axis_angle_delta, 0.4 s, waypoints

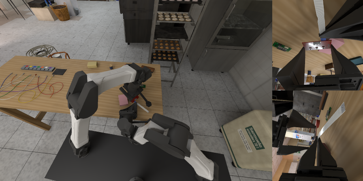R 358 67 61, 99 12 -6, -5 -15 -99, 1. L 395 88 74, 24 29 -93, -81 58 -2, 64. Camera 27 12 648, 59 10 -80, 16 -99 0

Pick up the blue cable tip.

right gripper: 0.0
left position: 0.0 0.0 -0.2; rotation: 0.28 0.96 -0.02 0.1; gripper: 6.2
